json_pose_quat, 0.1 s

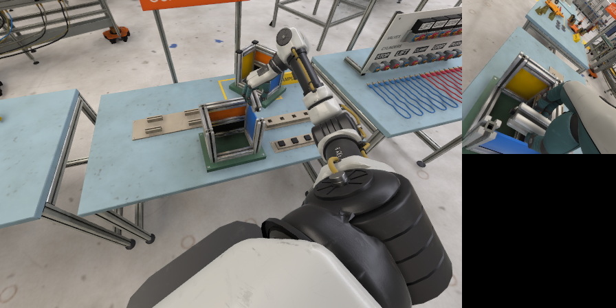R 477 -456 289, 5 2 -100, 45 89 4, 22, tips 15 26 124, 24 63 125, 6 63 125, -10 43 56, -22 42 51. Base. Head -35 55. Camera 51 -48 766, 47 -33 -82, -57 -82 0
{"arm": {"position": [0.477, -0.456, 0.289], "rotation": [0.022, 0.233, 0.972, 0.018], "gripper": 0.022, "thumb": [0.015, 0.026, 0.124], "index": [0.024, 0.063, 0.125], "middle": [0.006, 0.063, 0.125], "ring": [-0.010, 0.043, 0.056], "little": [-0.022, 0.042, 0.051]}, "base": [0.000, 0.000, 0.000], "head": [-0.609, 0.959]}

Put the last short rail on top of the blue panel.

{"arm": {"position": [0.475, -0.464, 0.287], "rotation": [0.020, 0.190, 0.981, 0.020], "gripper": 0.007, "thumb": [0.017, 0.044, 0.119], "index": [0.022, 0.052, 0.122], "middle": [0.006, 0.054, 0.120], "ring": [-0.010, 0.042, 0.056], "little": [-0.021, 0.042, 0.051]}, "head": [-0.608, 0.959]}
